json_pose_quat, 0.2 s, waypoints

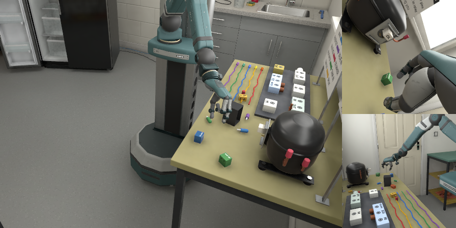R 594 432 102, 42 6 -91, 53 79 30, 31, tips 15 15 124, 15 79 125, 6 44 74. Base. Camera 1388 559 643, -77 -30 -57, -40 92 5
{"arm": {"position": [0.594, 0.432, 0.102], "rotation": [0.194, 0.307, 0.927, 0.098], "gripper": 0.031, "thumb": [0.015, 0.015, 0.124], "index": [0.015, 0.079, 0.125], "middle": [0.006, 0.044, 0.074]}, "base": [0.000, 0.000, 0.000]}

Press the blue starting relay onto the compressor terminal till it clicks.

{"arm": {"position": [0.594, 0.414, 0.098], "rotation": [0.264, 0.228, 0.936, 0.055], "middle": [0.006, 0.044, 0.073]}}
